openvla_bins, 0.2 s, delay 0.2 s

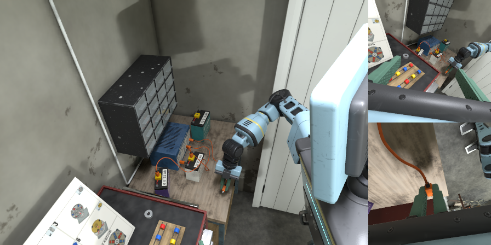R 189 303 1155, -11 91 41, 92 24 -30, 13. L -12 336 627, -15 -40 90, 95 -30 3, 110. Base. Camera 1077, -9 -75 -66

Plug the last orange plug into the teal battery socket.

130 92 139 153 117 118 0 128 128 128 128 128 128 255 128 128 128
